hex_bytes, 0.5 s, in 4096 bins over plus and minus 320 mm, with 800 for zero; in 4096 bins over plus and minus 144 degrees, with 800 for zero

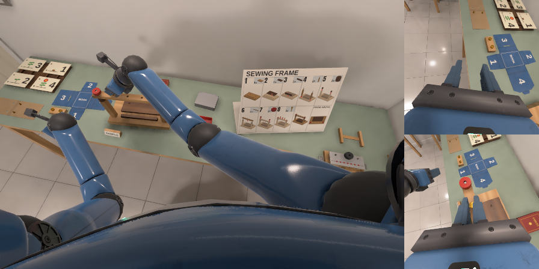R -362 579 497, -69 70 20, 29 0 96, 13. L -612 681 390, -68 65 33, 44 0 90, 44. Base. Camera 808, 0 89 46, 100 0 0

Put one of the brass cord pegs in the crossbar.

7D37FE82B800800800BA680080080080080080087C800800800
